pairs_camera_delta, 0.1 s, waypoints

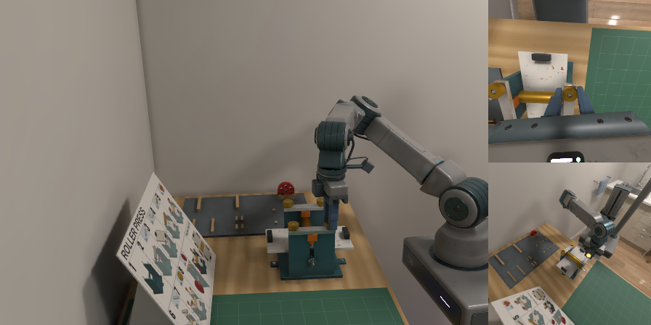R 215 148 1267, 4 93 35, 15 34 -93, 26. Base. Camera 753, -4 -93 -35

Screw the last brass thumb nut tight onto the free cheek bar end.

position x=-1 y=-1 z=+1 rotation rx=+1.1 ry=+26.2 rz=+9.9 grip=-11 | base forward=+0 left=+0 turn_left=+0.0
